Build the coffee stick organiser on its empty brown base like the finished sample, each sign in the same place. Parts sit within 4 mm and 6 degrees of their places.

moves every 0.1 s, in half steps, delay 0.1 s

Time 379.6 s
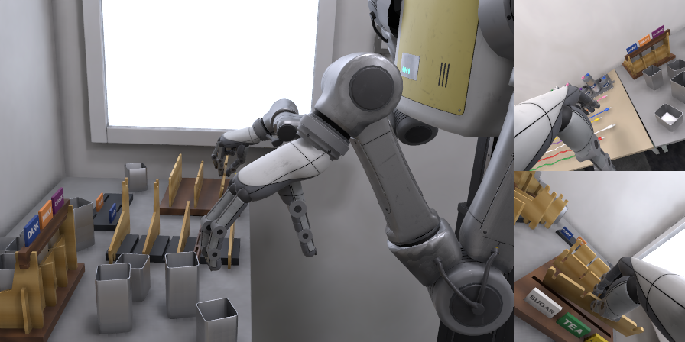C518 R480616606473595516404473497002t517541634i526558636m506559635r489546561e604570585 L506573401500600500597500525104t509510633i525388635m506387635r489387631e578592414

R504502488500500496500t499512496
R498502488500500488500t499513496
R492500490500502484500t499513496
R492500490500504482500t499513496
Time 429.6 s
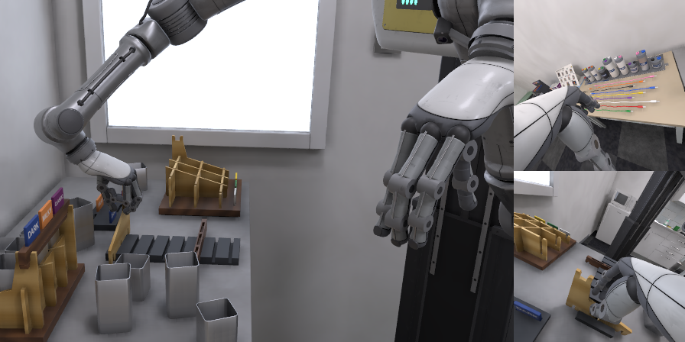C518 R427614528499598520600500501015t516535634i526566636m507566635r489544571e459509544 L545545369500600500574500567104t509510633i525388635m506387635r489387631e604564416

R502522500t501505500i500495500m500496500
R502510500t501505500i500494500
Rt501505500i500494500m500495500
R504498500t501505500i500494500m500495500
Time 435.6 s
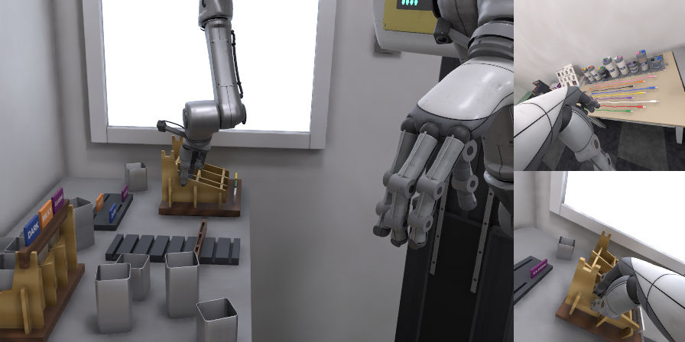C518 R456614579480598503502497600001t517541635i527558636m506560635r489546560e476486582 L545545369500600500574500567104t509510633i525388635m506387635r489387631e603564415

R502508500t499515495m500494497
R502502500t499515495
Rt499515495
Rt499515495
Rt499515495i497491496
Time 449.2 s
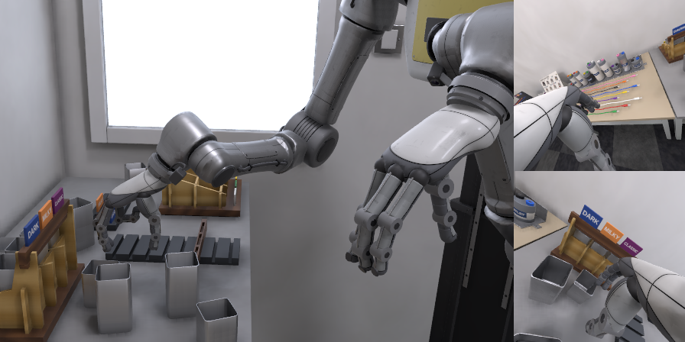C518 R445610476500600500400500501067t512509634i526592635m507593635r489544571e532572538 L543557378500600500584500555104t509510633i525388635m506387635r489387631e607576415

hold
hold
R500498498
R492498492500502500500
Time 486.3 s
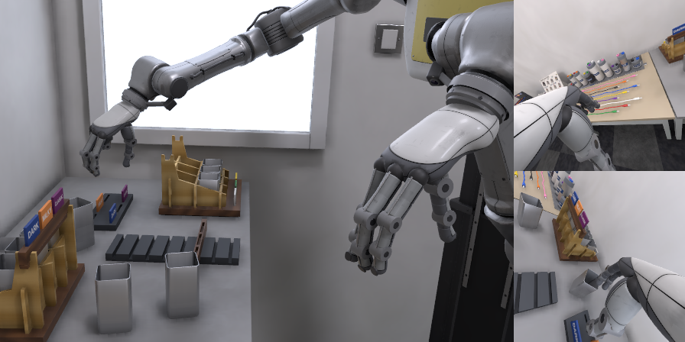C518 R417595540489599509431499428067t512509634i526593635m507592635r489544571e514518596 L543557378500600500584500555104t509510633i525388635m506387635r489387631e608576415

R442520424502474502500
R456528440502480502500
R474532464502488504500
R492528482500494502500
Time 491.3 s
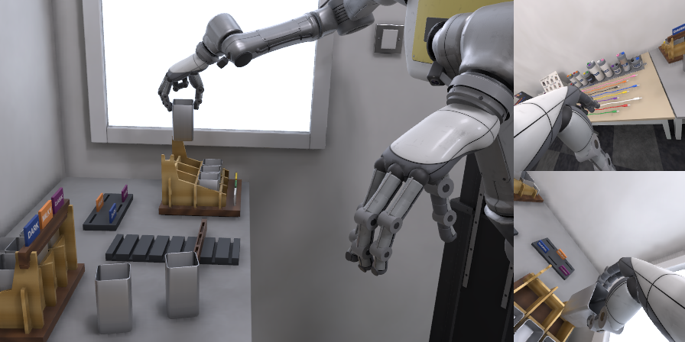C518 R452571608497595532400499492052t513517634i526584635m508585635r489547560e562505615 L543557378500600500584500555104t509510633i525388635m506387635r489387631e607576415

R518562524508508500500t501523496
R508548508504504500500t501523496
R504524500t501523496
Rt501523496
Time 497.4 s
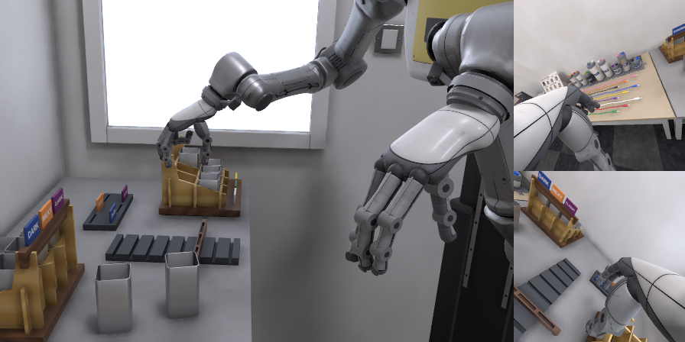C518 R462591543499599510401501485067t512509634i526592635m507593636r489544571e556538600 L543557378500600500584500555104t509510633i525388635m506387635r489387631e607576415

R512514394494496500500
R514514396496494498500
R514514396496494498500
R514516394496494500500
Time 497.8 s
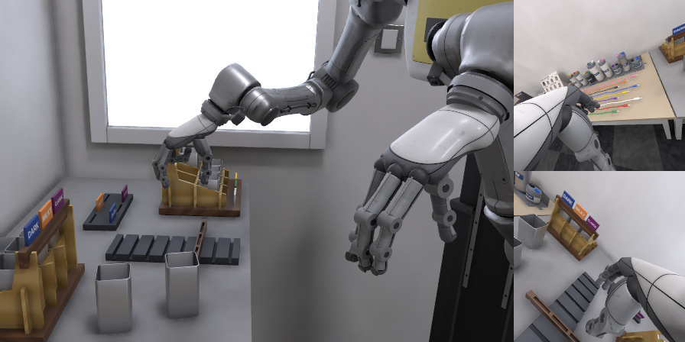C518 R465595520499600507402501482067t512509634i526592635m507593636r489544571e550551588 L543557378500600500584500555104t509510633i525388635m506387635r489387631e607576415

R514516396496496500500
R514514394494496500500e472542430
R512514394494494500500
R514516396496494500500
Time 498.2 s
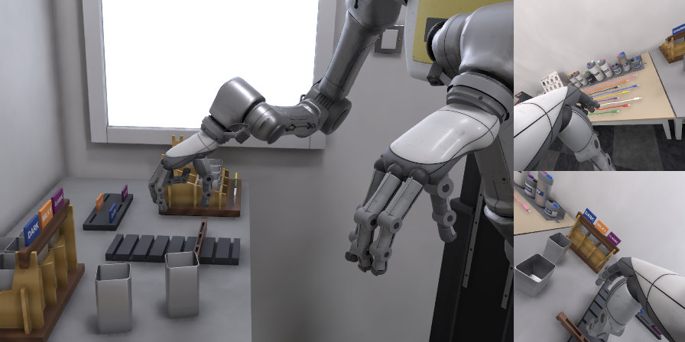C518 R467598496499600504402500478067t512509634i526592635m507593636r489544571e544562572 L543557378500600500584500555104t509510633i525388635m506387635r489387631e607576415

R514514396496496498500
R512512402496496498500
R512512410496496500500e480520436
R510510428496496500500e486514450
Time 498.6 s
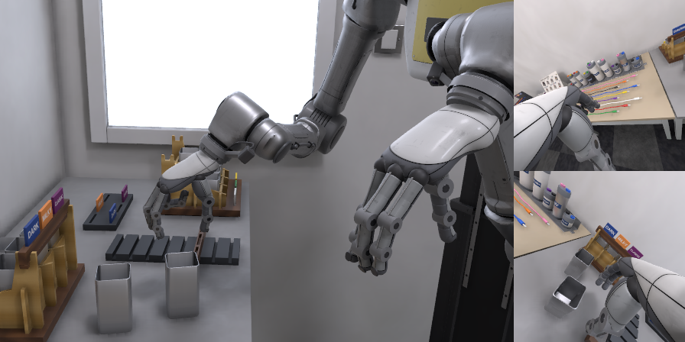C518 R470602474500600502403501475067t512509634i526592635m507593636r489544571e540569555 L543557378500600500584500555104t509510633i525388635m506387635r489387631e607576415

R508506450e492510462
R506502474498498500500
hold
hold
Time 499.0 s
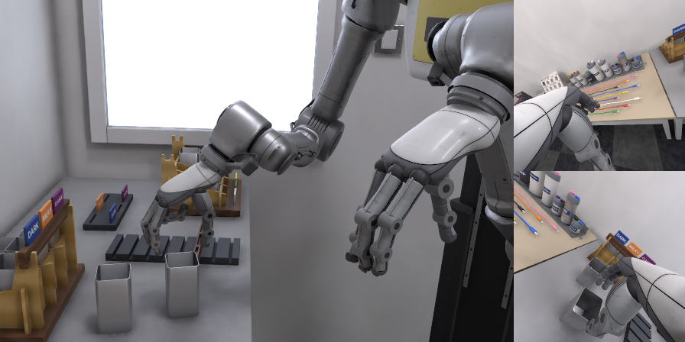C518 R471603464500600501404500473067t512509634i526592635m507593636r489544571e537572546 L543557378500600500584500555104t509510633i525388635m506387635r489387631e608576415

hold
R502498500
R502502500
R502518498500502500500
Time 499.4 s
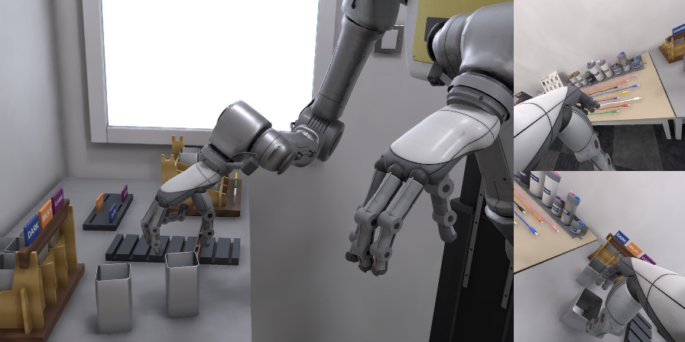C518 R471603464500600500404500473067t512509634i526592635m507593636r489544571e537571547 L543557378500600500584500555104t509510633i525388635m506387635r489387631e608576415

R502534498500506500500
R502538498
R502534500t500501500i499498500m500498500
R502522502t501504500i499495500m500495500
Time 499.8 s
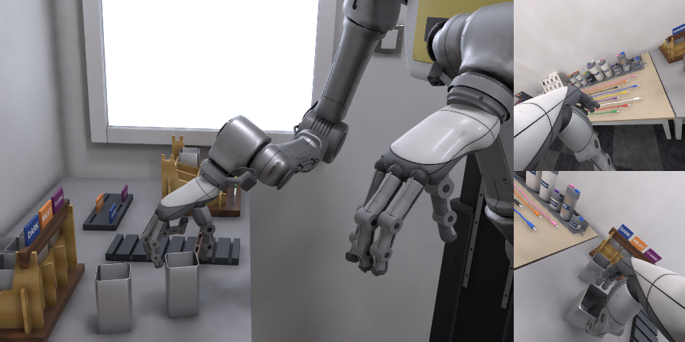C518 R471611464500600500403500476067t512509634i526592635m507593636r489544571e540572545 L543557378500600500584500555104t509510633i525388635m506387635r489387631e608576415

R502510500i500495500m500495500
Rt501504500i500495500m500495500
Rt501504500i500495500m500495500
Rt501504500i500495500m500495500
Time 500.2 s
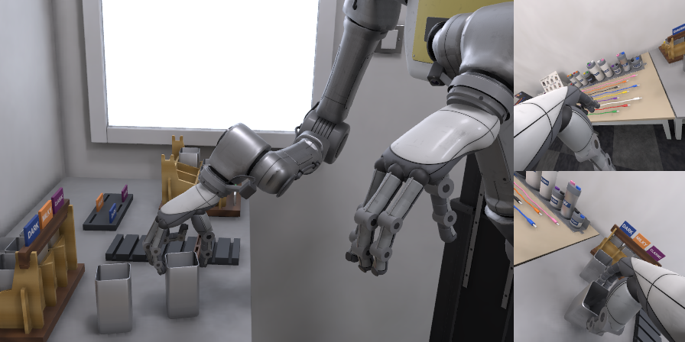C518 R471613464500600500403500476057t513514634i526586635m507587636r489544571e541573545 L543557378500600500584500555104t509510633i525388635m506387635r489387631e608576415

Rt500499500i501500500m500494500
Rt500507500i500497500m500497499
Rt501517498i499494499m499494498r500500497
Rt502525496i499490498m499491497
Rt501522496r500500497
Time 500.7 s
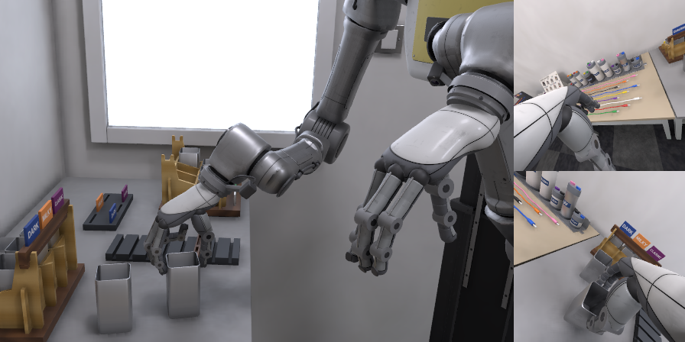C518 R471613464500600500403500476053t513515634i526584635m507584636r489544570e541573545 L543557378500600500584500555104t509510633i525388635m506387635r489387631e608576415

Rt502523496i499488498m500488497r500500497
R502496500t501522496r500500497
R502486502t501522496r500500497
R502472504t501522496r500501497
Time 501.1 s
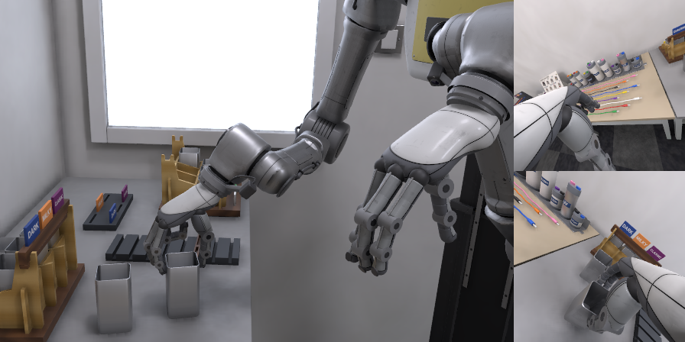C518 R471613464500600500403500476052t513516634i526584635m507584635r489544566e541573545 L543557378500600500584500555104t509510633i525388635m506387635r489387631e608576415

R502454508t501522496r500501497
R500436518t501522496r500501497e484494514
R498424540500502502500t501522496r500501498e482488530
R496424562500504500500t501522496
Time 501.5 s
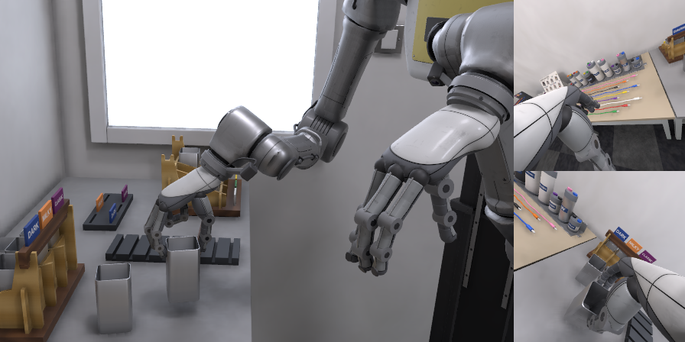C518 R471604466500600500403500476052t513516634i526584635m507584635r489545562e539572547 L543557378500600500584500555104t509510633i525388635m506387635r489387631e608576415

R492436584500504500500t501522496r500502499
R492452596500504500500t501522496
R490464602500506500500t501523496
R490470602502506500500t501523496e516462578
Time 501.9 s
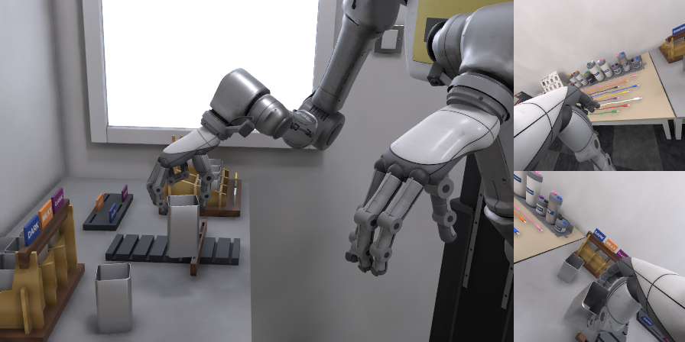C518 R469590483500600499402499479052t513516634i526584635m507584635r489547560e539567560 L543557378500600500584500555104t509510633i525388635m506387635r489387631e607576415

R490472602502504500500t501522496
R492472604500504500500t501522496
R492470604500506500500t501523496
R492470602502506500500t500523496
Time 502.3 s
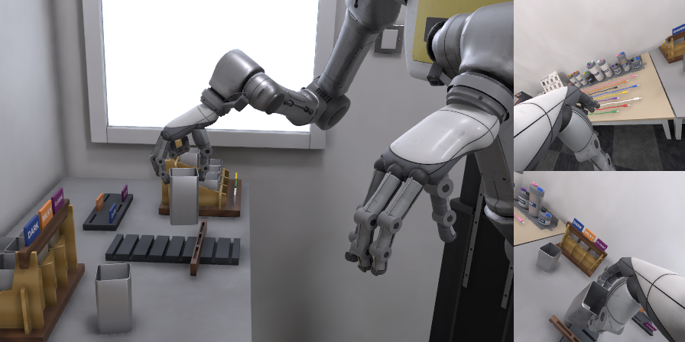C518 R466584506500600499402500482052t513516634i526584635m507584635r489547560e545558577 L543557378500600500584500555104t509510633i525388635m506387635r489387631e608576415

R492470602502506500500t500523496
R490472602502506502500t500523496
R490472602502506502500t500523496
R492470604500506500500t500523496
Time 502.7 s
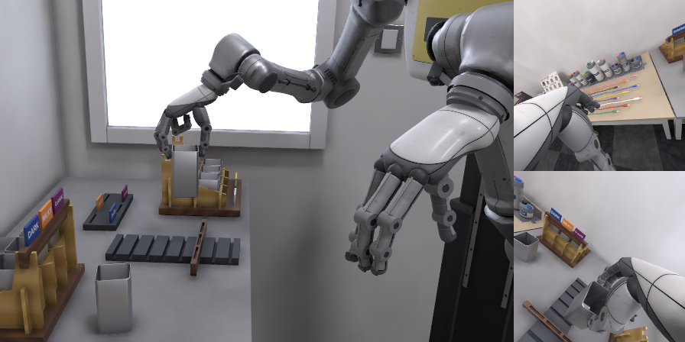C518 R463578529500600500401500486052t513516634i526584635m507584635r489547560e552547591 L543557378500600500584500555104t509510633i525388635m506387635r489387631e608576415

R492470602500504500500t500523496
R492470602500504500500t500523496
R492470602498506500500t500523496e532444538
R492472604496506500500t500523496e532446534
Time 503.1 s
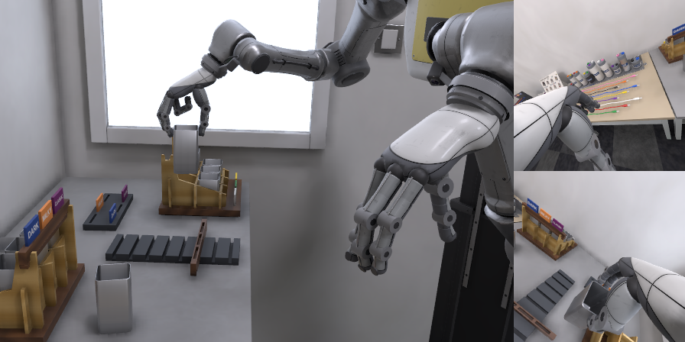C518 R461572552500600499401500490052t513516634i526584635m507584635r489547560e560535602 L543557378500600500584500555104t509510633i525388635m506387635r489387631e608576415

R492474606490506500500t500523496e534450530
R492480606484506500500t500523496e530454524
R492496604482506502500t500523496
R492518600482506502500t500523496
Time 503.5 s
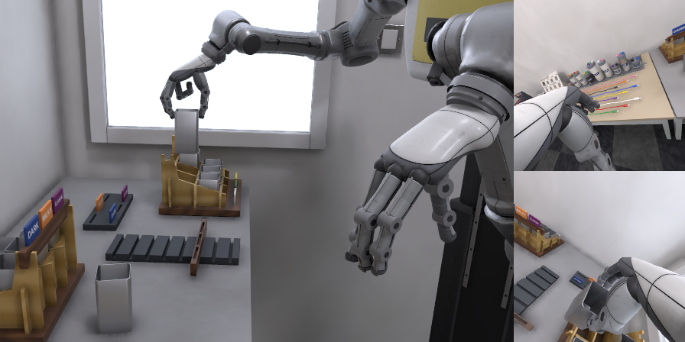C518 R458567575501600490400500494052t513516634i526584635m507584635r489547560e567523609 L543557378500600500584500555104t509510633i525388635m506387635r489387631e607576415

R494546578486504500500t500523496
R498566552492504500500t500523496
R500564524t500523496i499488499
R502548506t500523496
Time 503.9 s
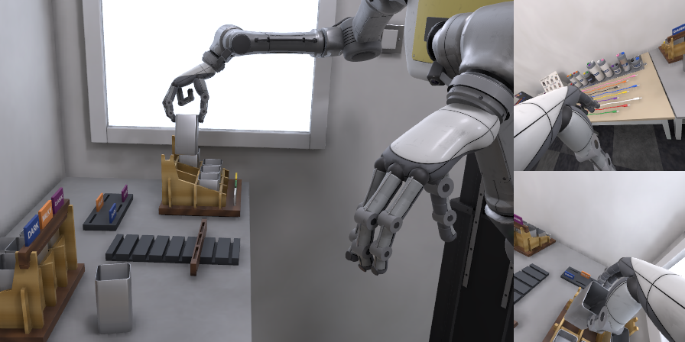C518 R456577592501598479400500497052t513516634i526584635m507584635r489547560e569522609 L543557378500600500584500555104t509510633i525388635m506387635r489387631e608576415

R504524500t499523496
Rt499523496
R502498498500500500500t499523496
R502496498t499523496
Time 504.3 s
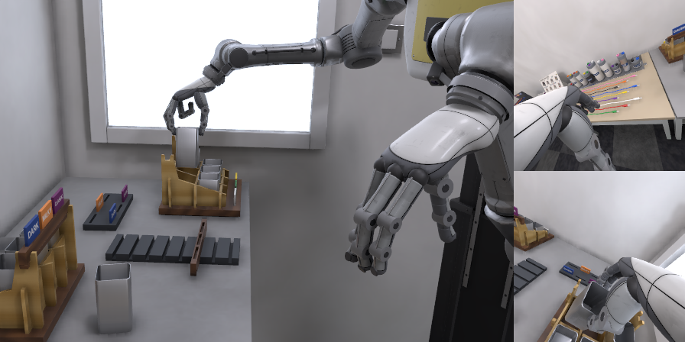C518 R456584593500598479400500497052t513516634i526584636m507584635r489547560e569526607 L543557378500600500584500555104t509510633i525388635m506387635r489387631e608576415

Rt499523496
Rt499523496
Rt499523496
R502498500498500500500t499523496
R500504502494500500500t499523496
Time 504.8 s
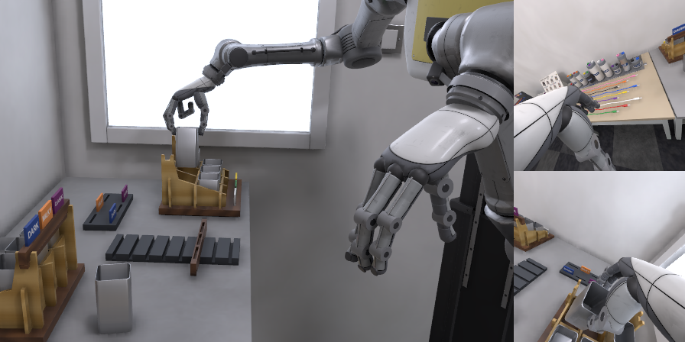C518 R456584593500598479400500497052t513516634i526584636m507584635r489547560e568526607 L543557378500600500584500555104t509510633i525388635m506387635r489387631e608576415

R498508498494502498500t499523496
R500510492t499523496
R502512492500500500500t499523495
R502512496t499523495
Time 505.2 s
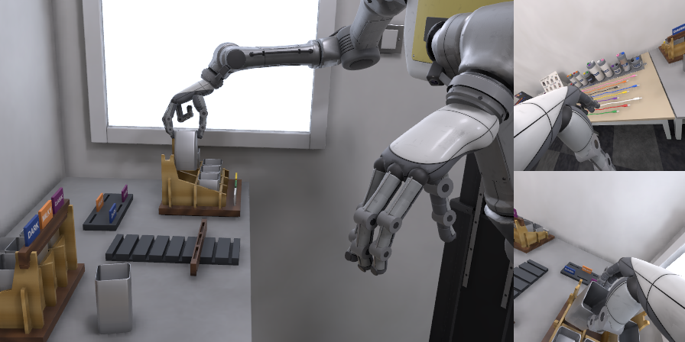C518 R455586592501597476400501498052t513516634i526584636m507584635r489547560e567527607 L543557378500600500584500555104t509510633i525388635m506387635r489387631e608576415

R498510500t499523496
R494506504t499523496
R492504504502500500500t499523496
R494504494508500500500t499523496
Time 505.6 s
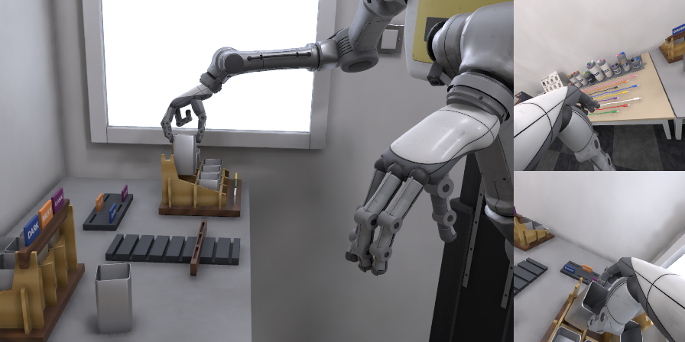C518 R454589593501597476400501498052t513516634i526583636m507584635r489547560e566528606 L543557378500600500584500555104t509510633i525388635m506387635r489387631e608576415

R498508484516500502500t499523496
R502514478520500502500t499523496
R504518476522500500500t499523496
R506522476520500500500t499523496
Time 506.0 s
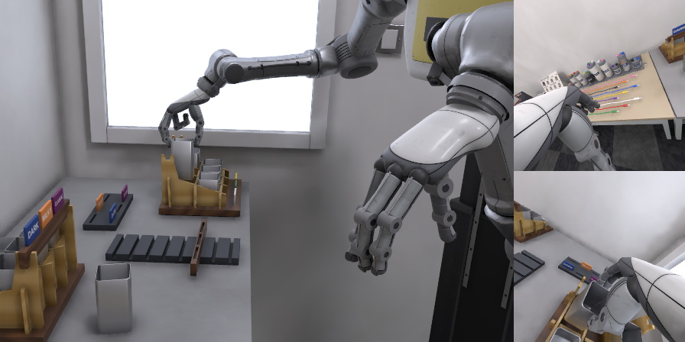C518 R453592590501599488400501498052t513516634i526583636m507584635r489547560e565532604 L543557378500600500584500555104t509510633i525388635m506387635r489387631e608576415

R506530482514500502500t499523496
R506538490t499523496
R506542498t499523496
R506540500t498523496
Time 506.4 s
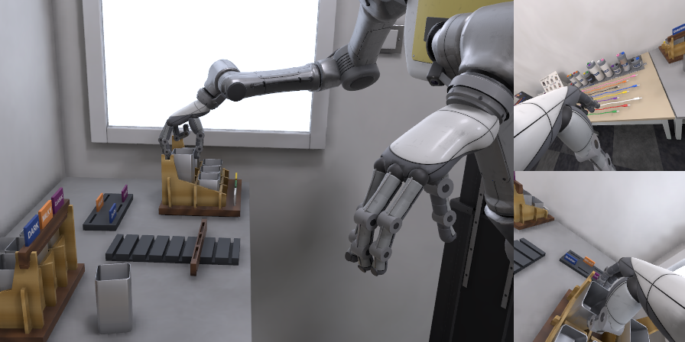C518 R454600587500600496400500498052t513516634i526583636m507584635r489547560e566539600 L543557378500600500584500555104t509510633i525388635m506387635r489387631e608576415

R504532500t498523496
R504522500t498523496
R502510498t498523496
Rt498523496
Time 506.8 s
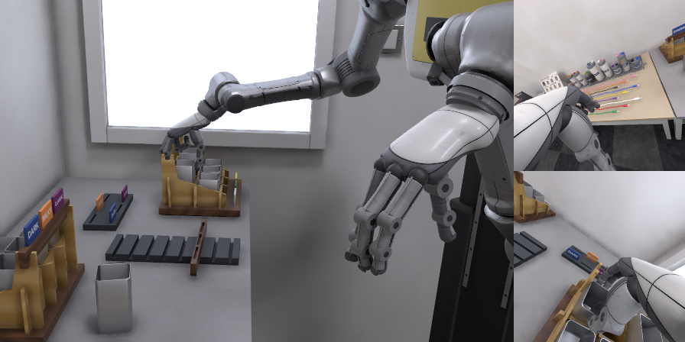C518 R454607587500600496400500498052t513516634i526583636m507584635r489547560e566542597 L543557378500600500584500555104t509510633i525388635m506387635r489387631e608576415

Rt498523496
Rt498523496
Rt498523496
Rt499512499i500494499m500494499
R502498500t500501500i500499500m500499500
Rt500499500i500501500m500501500
